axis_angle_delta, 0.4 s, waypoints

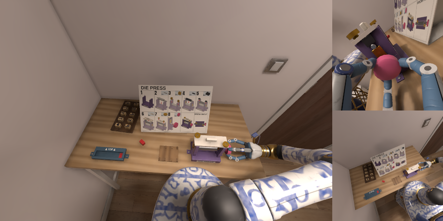R 340 -159 69, 5 99 -13, 42 -14 -90, 48, tips 0 -32 145, 28 17 146, -26 16 146. Base. Camera 17 156 744, 65 4 -76, 7 -100 0

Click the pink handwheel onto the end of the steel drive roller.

position: 0.1 0.7 0.0; rotation: -0.99 -0.07 -0.12 0.1; gripper: 3.3; thumb: 0.0 3.0 -1.5; index: -3.8 -2.2 -2.4; middle: 3.8 -2.3 -2.6
base: 0.0 0.0 0.0
